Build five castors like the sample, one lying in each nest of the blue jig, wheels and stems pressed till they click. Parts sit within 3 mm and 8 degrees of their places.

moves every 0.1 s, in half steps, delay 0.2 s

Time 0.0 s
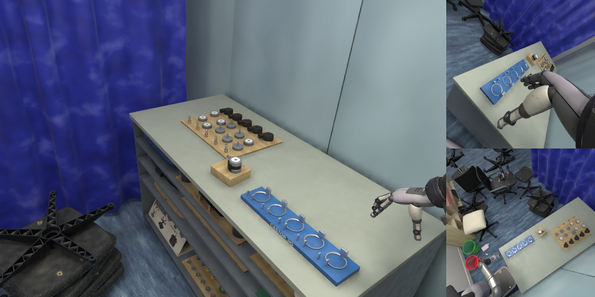C530 R601628390500600500434500575081t513490603i518589604m503590605r489590602e665563427

hold
B500502500
B501507499
B503515498
R496500496 B504523497
B506530497
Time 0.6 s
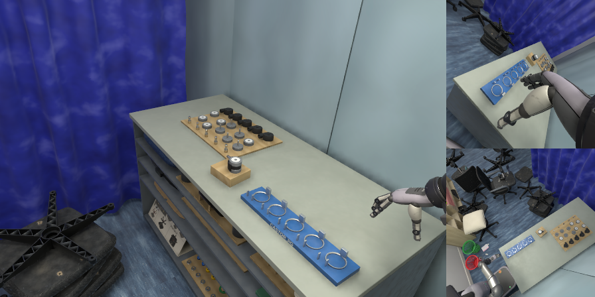C530 R600628390500600500434500575081t513490603i518589604m503590605r489590602e664563427

B507536496
B508542495
B509549494
B510554494
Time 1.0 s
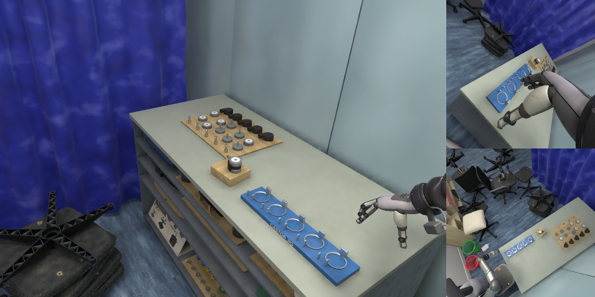C530 R588628384500600500435500576081t513490603i518589604m503590605r489590602e654563421

B511559494
B511563493
B512566492
B513568492
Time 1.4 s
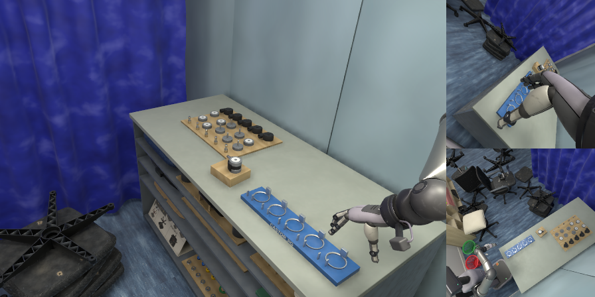C530 R568628373500600500436500577081t513490603i518589604m503590605r489590602e636563410

B513570492
B513572492
B513572492
B513572492
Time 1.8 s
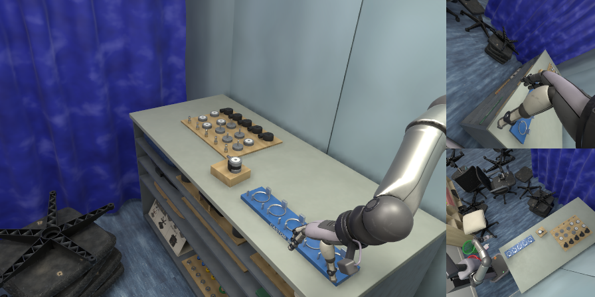C530 R543628361500600500438500579081t513490603i518589604m503590605r489590602e612563396

B513570492
B513568492
B513565492
B512562493
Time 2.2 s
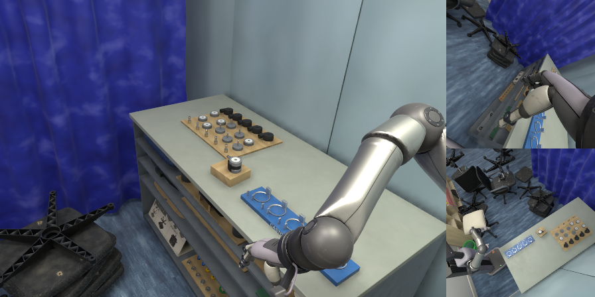C530 R516628349500600500440500580081t513490603i518589604m503590605r489590602e586563382

B511558494
B509553494
B508548494
B507542495
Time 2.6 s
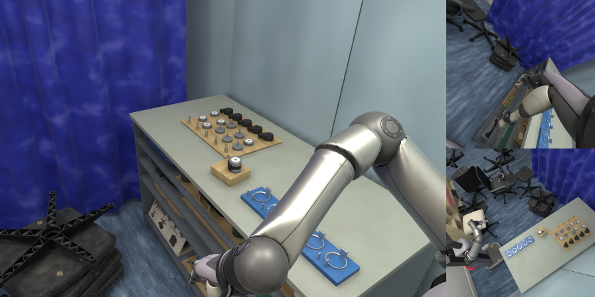C530 R493629339500600500442500581081t513490603i518589604m503590605r489590602e563563371

B507535496
B505528497
B504521498
B502514498
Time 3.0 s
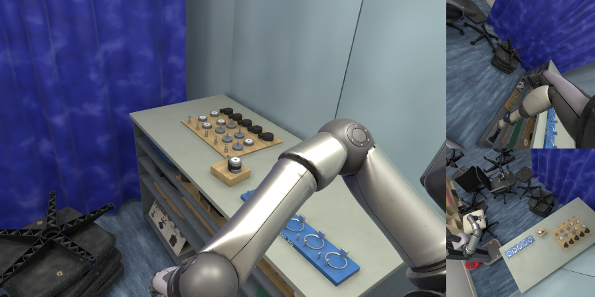C530 R478629333500600500443500582081t513490603i518589604m503590605r489590602e547563363

hold
hold
hold
hold
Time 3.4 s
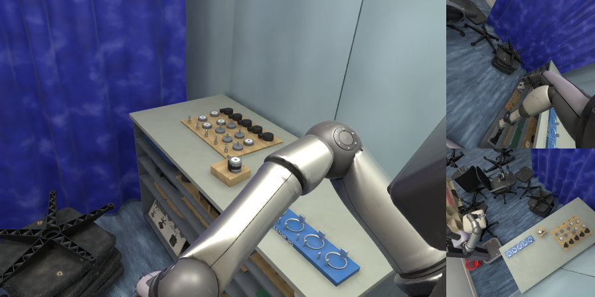C530 R473629331500600500443500582081t513490603i518589604m503590605r489590602e542563360

hold
hold
hold
hold
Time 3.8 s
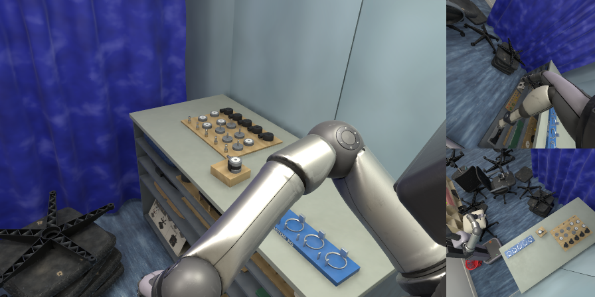C530 R474628331500600500443500582081t513490603i518589604m503590605r489590602e542563360

hold
Ri499500500m500489500r500496501
Ri497500500m500467492r500476499
Ri496500500m501452473r501449481
Ri496500500m502459461r502449459
Rm502478465r503469458
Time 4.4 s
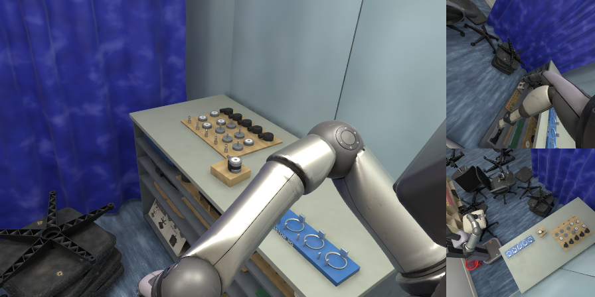C530 R474628331500600500443500582081t513490603i517589604m503578605r489584603e542563360

Rr502491470
hold
Rr500500495
R500496500m500500499
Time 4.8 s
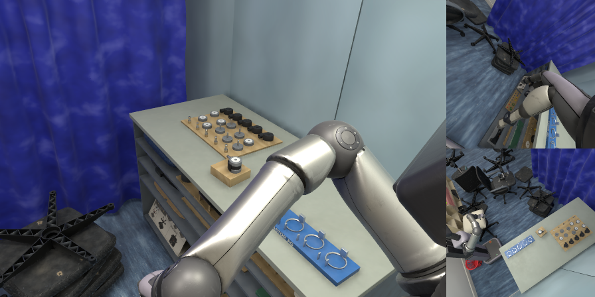C530 R474628331500600500443500582060t513489603i513588604m505537565r492534561e542563360

R500486498e500486500
R500468498r500500499e500468500
R500448498e500452500
R500434498e502442500
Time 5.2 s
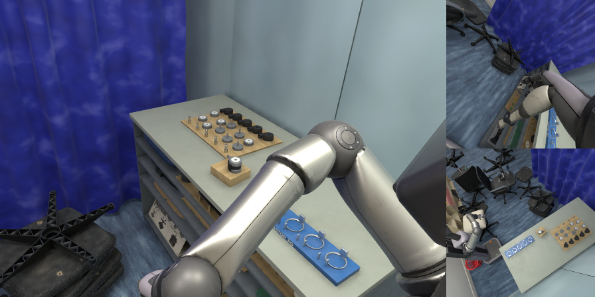C530 R474628331500600500443500582060t513489603i513588604m505537563r492534556e542562360

R500432500e504440500
R500438500e502442500
R500448500e500446500
R500462498e496452500
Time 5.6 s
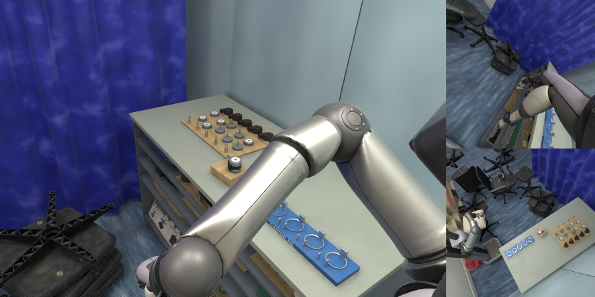C530 R474619331500600500443500582060t513489603i513588604m505537563r492534555e542554360

R500478498
hold
hold
hold
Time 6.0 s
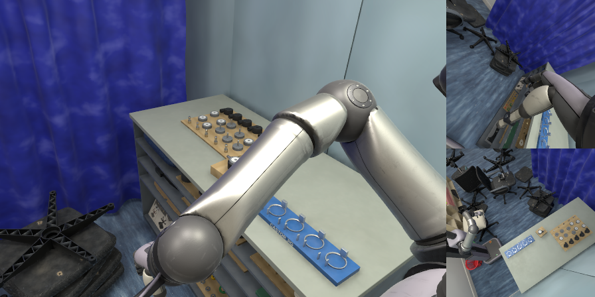C530 R474611331500600500443500582060t513489603i513588604m505537563r492534555e542546360

hold
B504500500
B512500500
B523500499
B533500499
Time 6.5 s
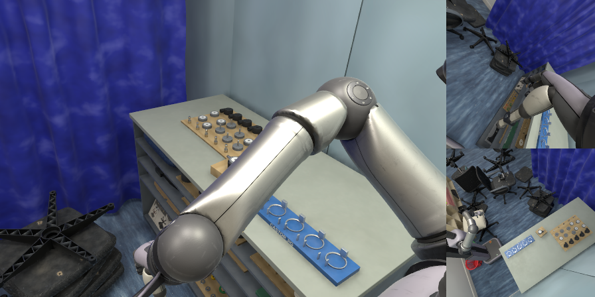C530 R474611331500600500443500582060t513489603i513588604m505537563r492534555e542545361

B543499499
B551499499
B558499499
B562500499
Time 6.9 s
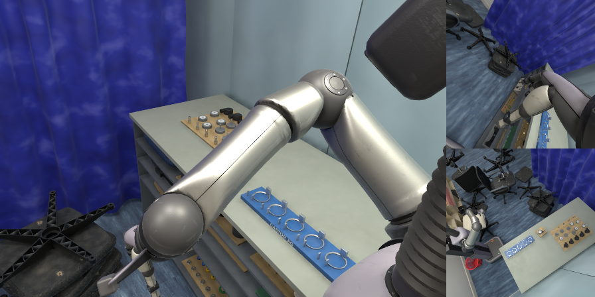C530 R467611342500600500444500583060t513489603i513588604m505537563r492534555e535545371

B566500499
B569499499
B570499498
B568499498
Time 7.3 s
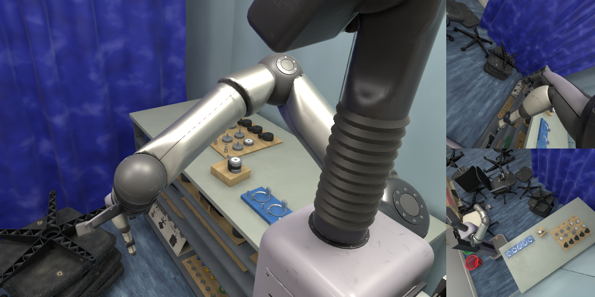C530 R452611364500600500444500583060t513489603i513588604m505537563r492534555e520545393

B565500499
B561500499
B555499499
B548499499
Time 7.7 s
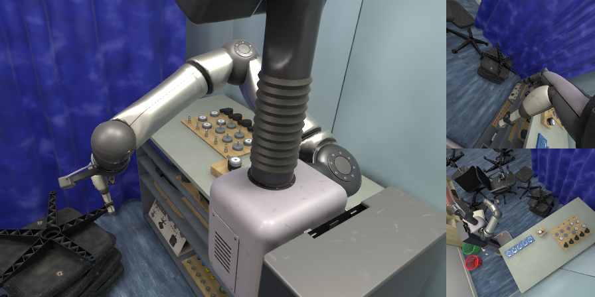C530 R436611390500600500444500583060t513489603i513588604m505537563r492534555e505545418

B540500499
B530500499
B520500500
B510500500
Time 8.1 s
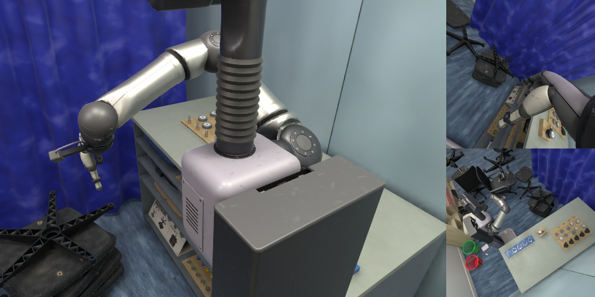C530 R425611408500600500444500583060t513489603i513588604m505537563r492534555e493545436

B505500500
B509501500
B518502500
B528502500
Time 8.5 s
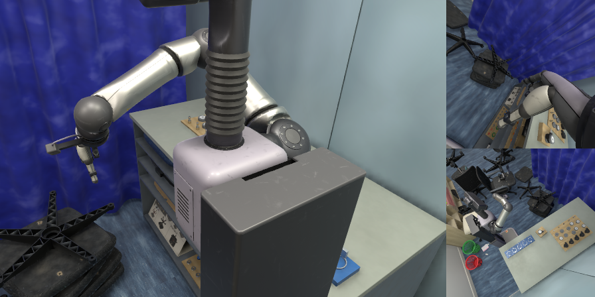C530 R422611412500600500444500583060t513489603i513588604m505537563r492534555e490545440

B537503500
B545504499
B552505499
B557505500
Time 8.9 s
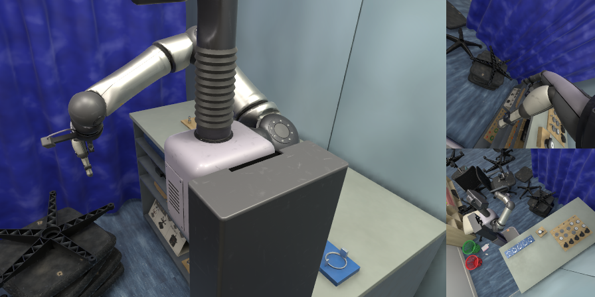C530 R415611420500600500444500583060t513489603i513588604m505537563r492534555e483545449

B562505500
B566506500
B569506499
B571506499
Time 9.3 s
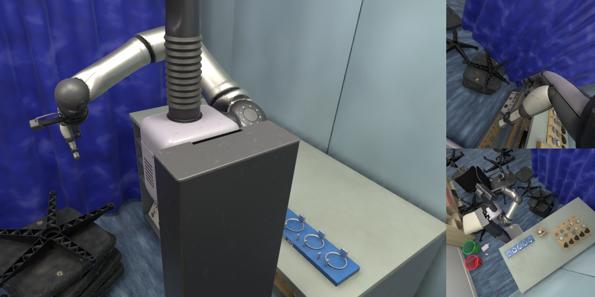C530 R400611439500600500445500583060t513489603i513588604m505537563r492534555e468545467

B571506500
B570506500
B568506500
B565506500
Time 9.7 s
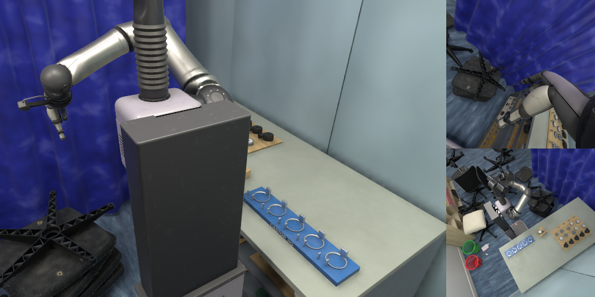C530 R381611463500600500445500583060t513489603i513588604m505537563r492534555e450545491

B561506500
B555505499
B549504499
R504498496 B542503500
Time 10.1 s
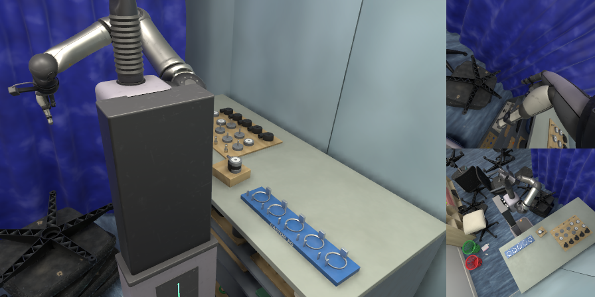C530 R363611486500600500445500583060t513489603i513588604m505537563r492534555e432545513

B534503500
B525503500
B517502500
hold
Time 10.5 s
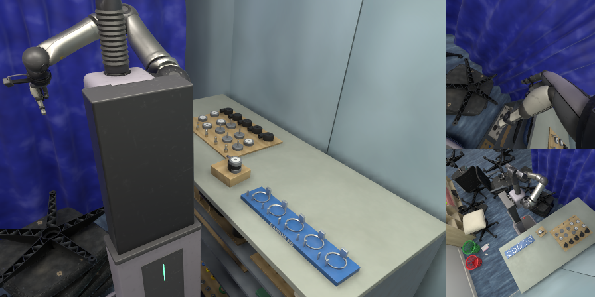C530 R352611500500600500445500583060t513489603i513588604m505537563r492534555e421545528

hold
hold
hold
hold
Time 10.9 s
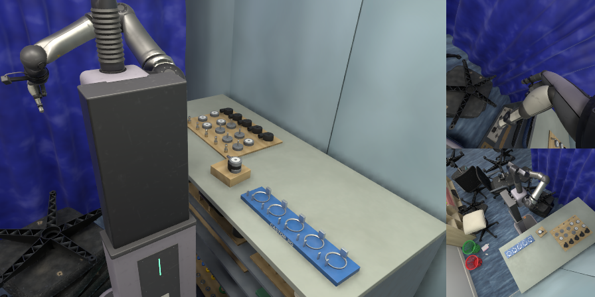C530 R349611504500600500445500583060t513489603i513588604m505537563r492534555e418545531

R508506518t500501500i500501500
R524510536t500504501i500496501
R544518564500506500500t500509501i500489501
R560524590500512500500i500493501
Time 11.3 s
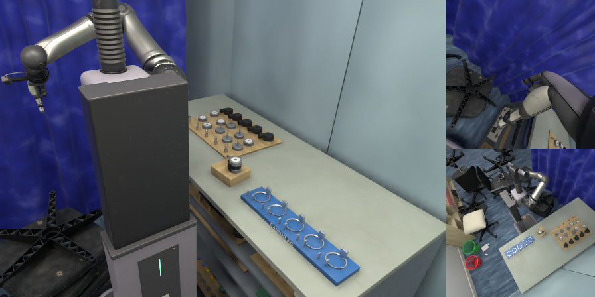C530 R350611504500600500445500583060t513490603i513588604m505537563r492534555e418545531

R570530608500516500500t500507500i500495500
R576532614500518500500t500505500i500498500
R580534616500520500500t500514501i500486501m500500499r500500499
R582534614500520500500t500502500i500498500m500499500r500499500
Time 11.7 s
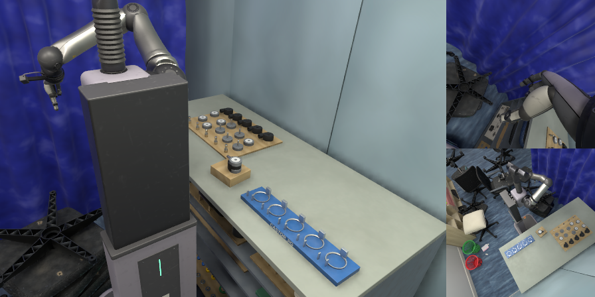C530 R358615517500600500449500586047t513498604i513579606m505537563r492534555e428546539

R584534612500520498500r500500501
R584534612500520498500r500500501e598530538
R586534610500520498500e600534532
R588536610502522500500e600536526
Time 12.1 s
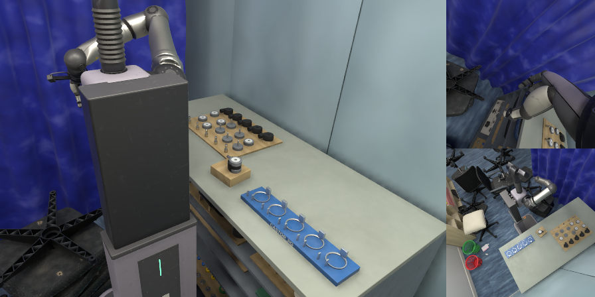C530 R371621536500600500459500591038t513504605i513574606m505536562r492533555e443549548

R590536606502522500500m500501500e598534516
R592534604502520500500e602538510
R594534602500520500500
R598534600500520498500
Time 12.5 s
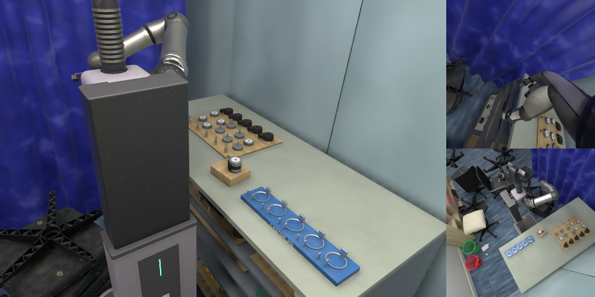C530 R385626554500600500470500595042t513502604i513576606m505536563r492534556e460554552

R600536596500522498500
R604534592502522498500
R606534588502522500500
R610534586502522500500
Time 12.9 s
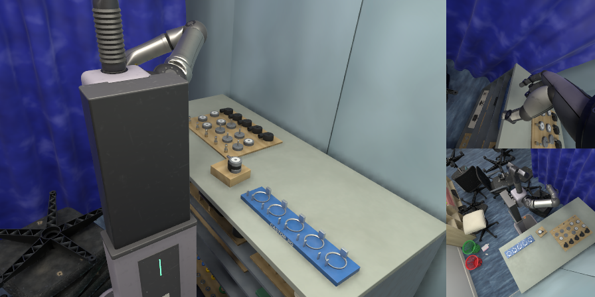C530 R401632571500600499481501598042t513502604i513576605m505537563r492534556e476561552

R612536582500522500500e586552472
R616536578500520500500
R618536574500520498500
R620536570502520498500
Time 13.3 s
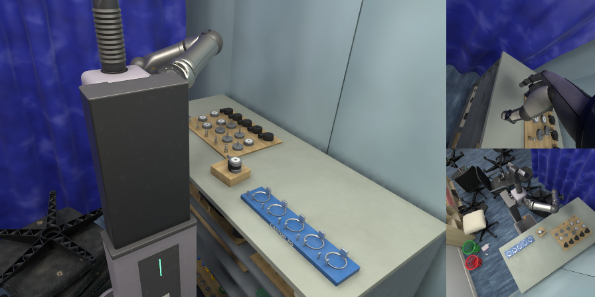C530 R418638586500600500493500600042t513502604i513576605m505537563r492534556e490568549

R622534566502522498500
R624534562502522500500
R628534558500522500500
R630536556500520500500
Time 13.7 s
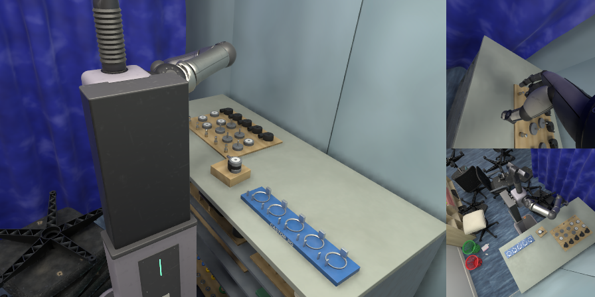C530 R438644598500600500504500600042t513502604i513576605m505537563r492534556e502576543

R630534552500520500500
R630534550500520498500
R632532546502520498500
R632532544502520498500
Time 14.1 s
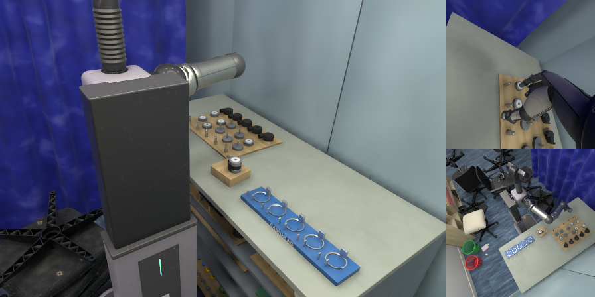C530 R459650608500600499516501599042t513502604i513576605m505537563r492534556e510583537

R634534542502522500500
R634534540500522500500
R634534538500520500500
R634536538500520498500
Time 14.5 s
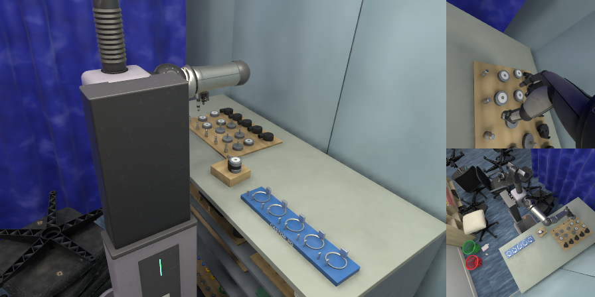C530 R480655616500600500527500596042t513502604i513576605m505537563r492534556e513588532

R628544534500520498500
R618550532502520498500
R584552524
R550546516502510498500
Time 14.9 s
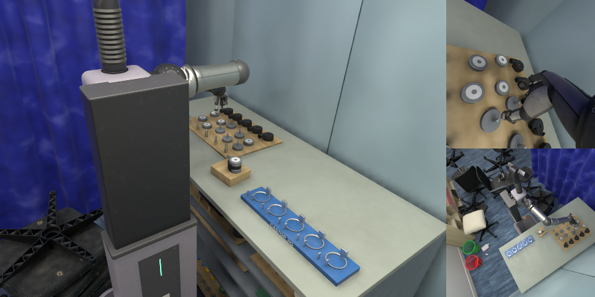C530 R502662622500600499538501592042t513502604i513576605m505537563r492534556e512587534

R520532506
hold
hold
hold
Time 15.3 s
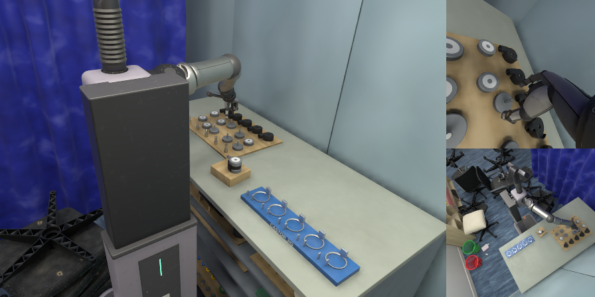C530 R513670626500600499544500590042t513502604i513576605m505537563r492534556e505585542

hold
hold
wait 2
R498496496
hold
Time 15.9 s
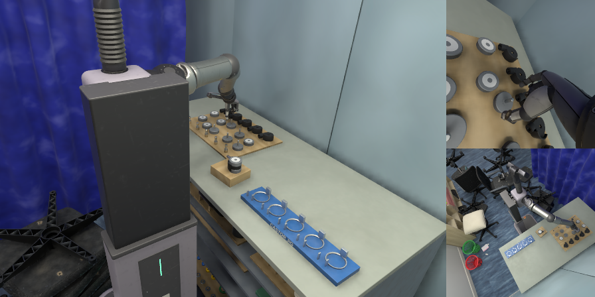C530 R514671626500600500545500589042t513502604i513576605m505537563r492534556e504585542

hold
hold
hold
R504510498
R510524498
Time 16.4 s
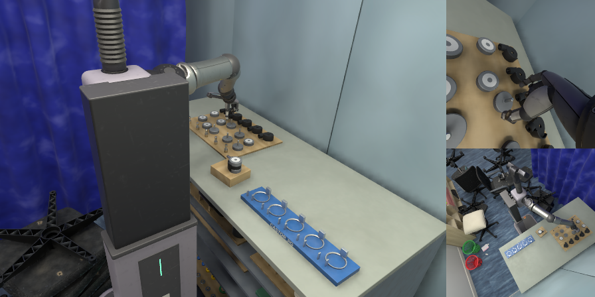C530 R514671625500600500545500589042t513502604i513576605m505537563r492534556e504585542

R512544498
R508558498t500503500i500498500
R504558498t500506500i500496500m500500499r500500499
R500548498t500502500i500498500m500499500
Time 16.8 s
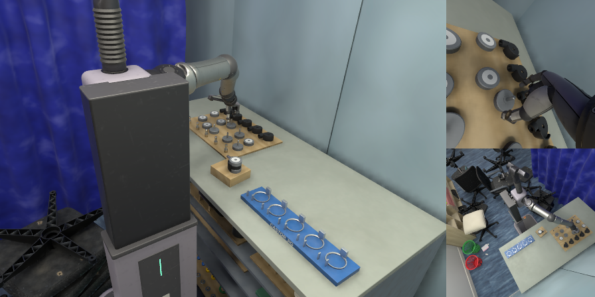C530 R515676625500600499545500589042t513502604i513576605m505537563r492534556e502586544

R498528498t500507500i500494500m500500499
Rt500499500i500501500m500500501
hold
Rt500503500i500497500r500500501
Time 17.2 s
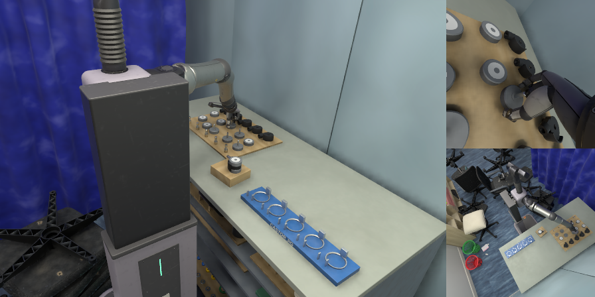C530 R516683625500600499545500589035t513507604i513572606m505537562r492534555e497591547

Ri500496500
Rt500505500
Rt500505500i500496500m500500499
Rt499500500i500496500
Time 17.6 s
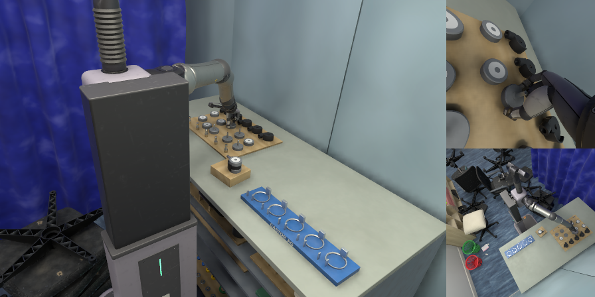C530 R516683625500600500545500589032t513509604i513570606m505537563r492534556e496591548

Rt500503500r500500499
Rt500510499i500491499m500500498r500500498
Rt501518498i501485498m500500497r500500497
Rt501518497i501484497
Rt502519497i502482497m500500497r500500498
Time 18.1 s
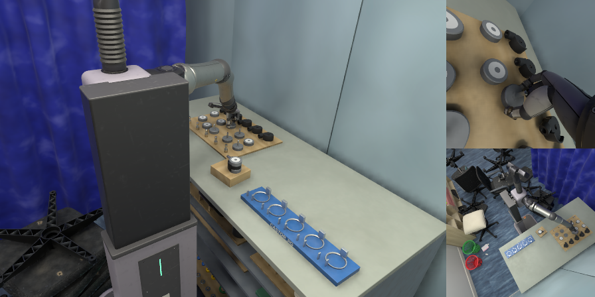C530 R516683625500600500545500589029t513510604i513568605m505537561r492534555e496591548

Rt501518497m500500497r500500498
Rr500500498
Rt501518497m500500497r500500498
hold
Rm500500498r500500498
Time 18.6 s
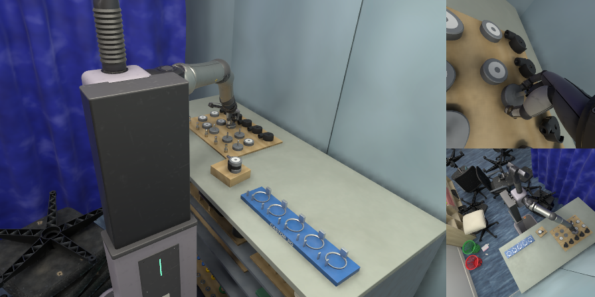C530 R516683625500600500545500589028t513512604i513568605m505537557r492534551e496591548

R498486496m500500498r500500498
R498468496
R500442492500508500500
R502418482500522500500m500501498r500501499
R506410462500536500500
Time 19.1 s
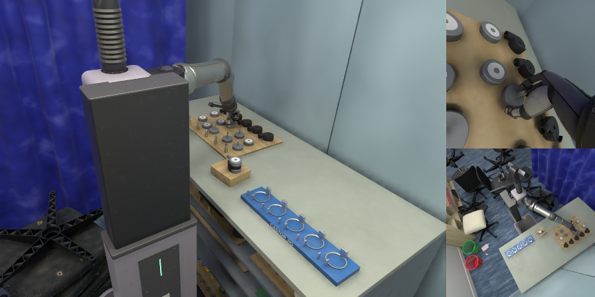C530 R516682625501600500545500589028t513512604i513568605m505537554r492534549e497590547

R508418434500544500500
R508440412502548500500e600578372
R508462398502548502500r500501499
R516474392502550500500
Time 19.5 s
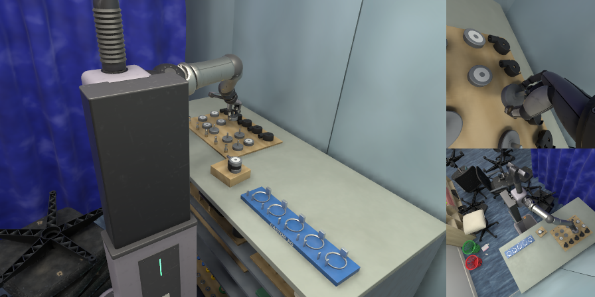C530 R518669620501600499559500581028t513512604i513568605m505538552r492535548e509585537

R524482386502552498500
R524490382500552498500
R524494382500550498500
R522496382500550498500
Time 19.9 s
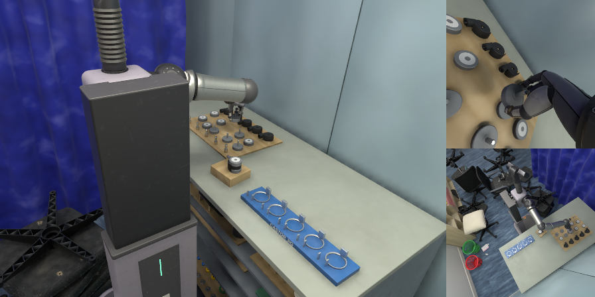C530 R519665604500600500578500562028t513512604i513567605m505538552r492536547e520600518

R520498382498550498500e510532420
R520498380498550500500e506528420
R518496382498550500500e504524420
R518492382498550500500e502514420
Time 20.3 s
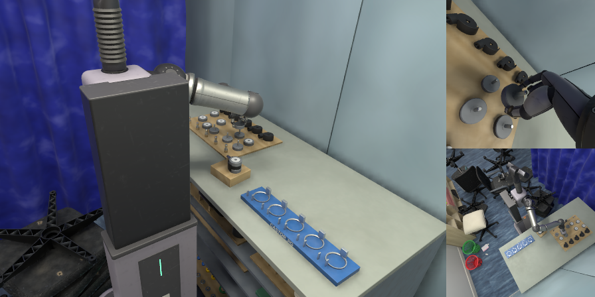C530 R523664585500600500593499538028t513512604i513567605m505538552r492536547e523606504

R518484382500550498500e506490426
R518476382500550498500e512460430
R518470382498550500500e516436434
R516468382498550500500e514424438
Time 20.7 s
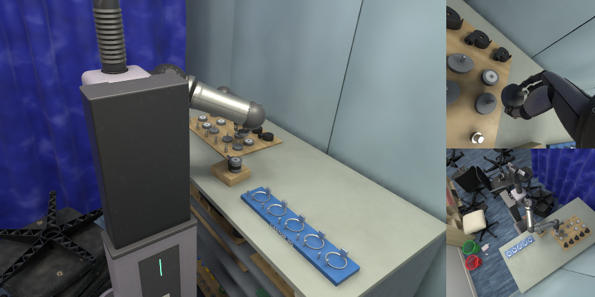C530 R526663565500600500599500511028t513512604i513568605m505538552r492536547e524609490

R516470384498550500500e510416440
R514474384498550500500e504412444
R514482384498550500500e498412448
R514488384498550500500
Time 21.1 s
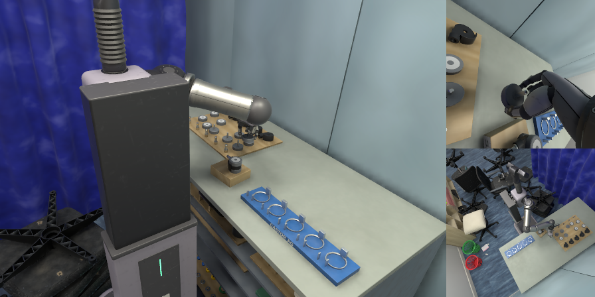C530 R530659546500600500598500482028t513512604i513568605m505538552r492536547e526598479

R514494384498550498500e488404458
R514496382500550500500e482374478
R514496382500550500500e478338512
R512496384500552500500e470334538
